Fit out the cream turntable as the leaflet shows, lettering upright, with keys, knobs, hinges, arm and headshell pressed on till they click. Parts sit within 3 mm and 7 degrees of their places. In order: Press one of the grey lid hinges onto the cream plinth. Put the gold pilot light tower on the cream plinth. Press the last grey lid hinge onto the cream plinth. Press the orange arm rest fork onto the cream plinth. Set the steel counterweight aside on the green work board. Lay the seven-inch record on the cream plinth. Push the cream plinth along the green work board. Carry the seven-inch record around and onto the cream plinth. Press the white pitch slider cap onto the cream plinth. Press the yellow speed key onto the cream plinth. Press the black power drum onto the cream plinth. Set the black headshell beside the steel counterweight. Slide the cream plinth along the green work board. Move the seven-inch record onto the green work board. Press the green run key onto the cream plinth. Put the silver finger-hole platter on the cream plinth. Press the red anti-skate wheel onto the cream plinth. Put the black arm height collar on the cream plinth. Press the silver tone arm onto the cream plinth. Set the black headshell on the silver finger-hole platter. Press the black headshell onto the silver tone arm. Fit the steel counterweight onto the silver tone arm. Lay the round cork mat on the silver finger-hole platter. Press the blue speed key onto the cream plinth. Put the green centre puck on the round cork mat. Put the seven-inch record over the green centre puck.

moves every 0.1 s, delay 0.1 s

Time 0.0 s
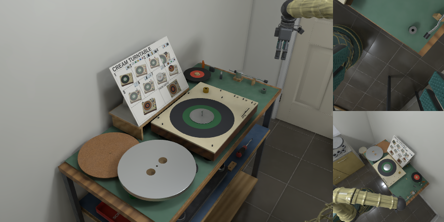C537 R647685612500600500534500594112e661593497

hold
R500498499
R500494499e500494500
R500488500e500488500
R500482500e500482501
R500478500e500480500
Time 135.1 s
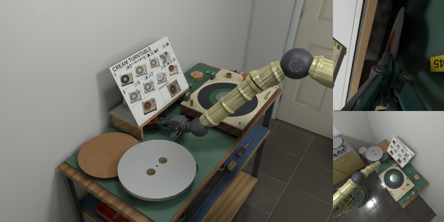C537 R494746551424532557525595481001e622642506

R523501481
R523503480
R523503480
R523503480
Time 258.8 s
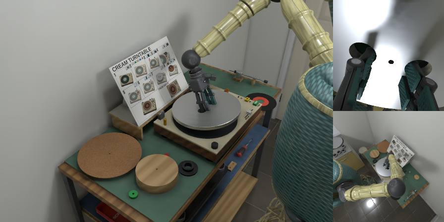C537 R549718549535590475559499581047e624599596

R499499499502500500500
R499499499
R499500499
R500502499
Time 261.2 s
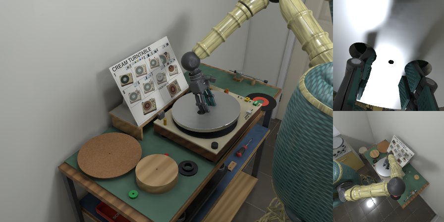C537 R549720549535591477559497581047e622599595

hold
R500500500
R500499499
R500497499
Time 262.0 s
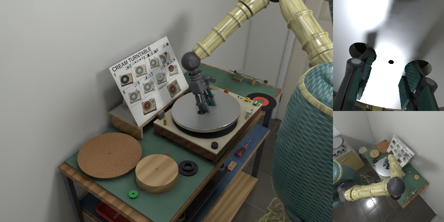C537 R549720549535591478559497581047e622599595

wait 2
R501496499
R500496498
R498496499
hold
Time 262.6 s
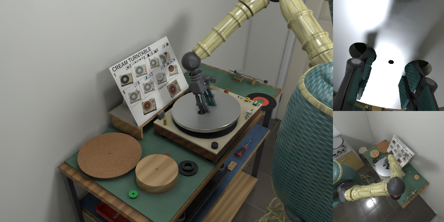C537 R549720548535591478558497581047e622599595

hold
R499495501500500500500
R500495502
R501496502
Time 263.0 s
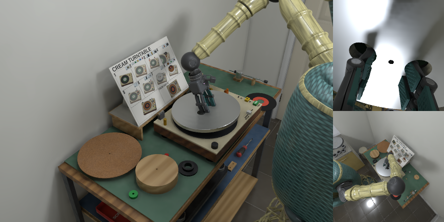C537 R548720548536591478558497581047e621599595

hold
R499495498
R499496498500499500500
hold
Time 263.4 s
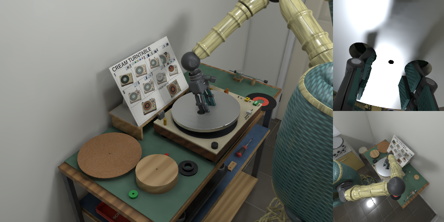C537 R548720549535591478558497581047e621599595

R500497499
R500497499500500500500
R500497499500499500500
hold
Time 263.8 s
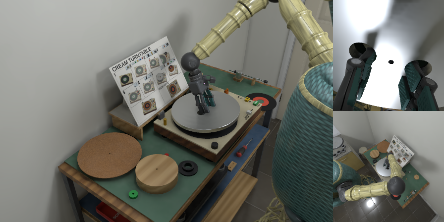C537 R548721549535591478557498582047e621599595

R500496499499500500500
R500496499499500500500
R500496499
R499496499499499500500
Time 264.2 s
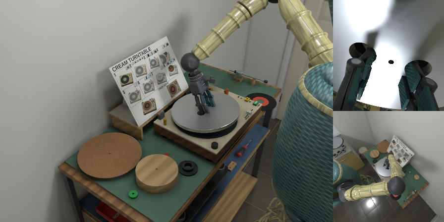C537 R548722549536591477557498582047e621600595

R499497499
hold
R500496499499500500500
R500496499
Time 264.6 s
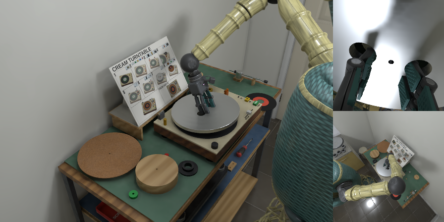C537 R548722549536590477556499583047e620601595

hold
R500497499499500499500
hold
R500497499
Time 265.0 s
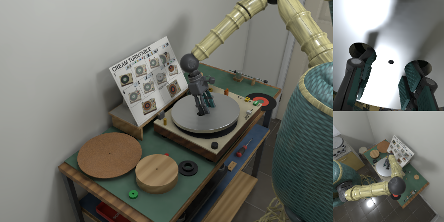C537 R548723549537590476556500583047e620602596

R500497499499499500500
hold
hold
R499496499
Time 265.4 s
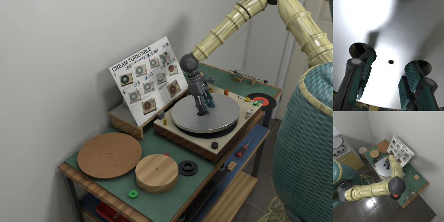C537 R548723549537589475555500583047e620602596

hold
R499496500500500501500
hold
R499495500
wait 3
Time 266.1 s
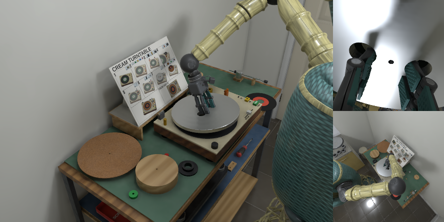C537 R548723549536590475555501583047e621602596

hold
R499496499501500500500
R499503499503502500500
R499511500504504500500
R499515500503504500500
R499515501
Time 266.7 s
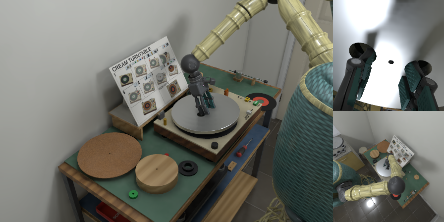C537 R548724549535591477558498581047e619601595

R499508501
hold
hold
R499495500
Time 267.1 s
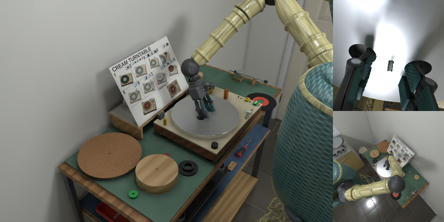C537 R548729549535591477559497581047e617603595

hold
hold
hold
hold
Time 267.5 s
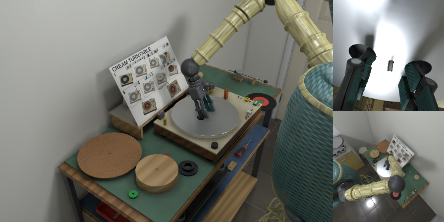C537 R548729549536591477559497581047e617602595

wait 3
R500495500500500500517
R500499499
R501502499
hold
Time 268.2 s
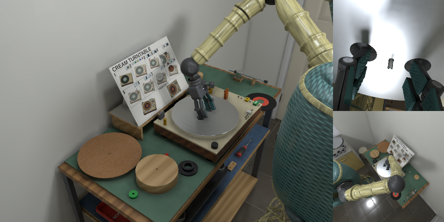C537 R548728549536591477559497581064e617602595

hold
R500493500
R500483500
R499477500
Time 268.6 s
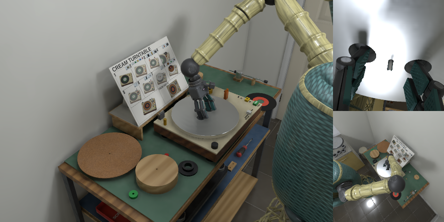C537 R549728549536591477559497581064e617602595

R500476500e511491499
R500483500
R500492500
hold
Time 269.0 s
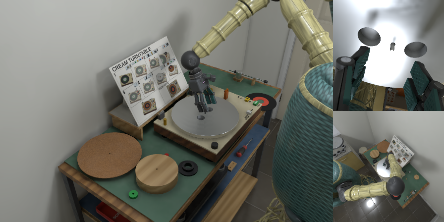C537 R548719549535591477559497580064e622598594

hold
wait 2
R500500500
hold
R500501500
